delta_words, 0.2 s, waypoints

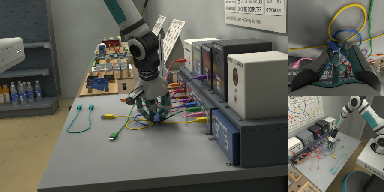R 16 353 1217, 10 93 35, 8 -36 93, 30, tips 0 28 101, 15 -4 148, 12 17 147, -12 17 147, -15 -5 147. Base. Camera 379, -2 23 97, 100 7 0

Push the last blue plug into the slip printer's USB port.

R close 1t500500500i493501498m500500500r500500500l505501499 B500500500
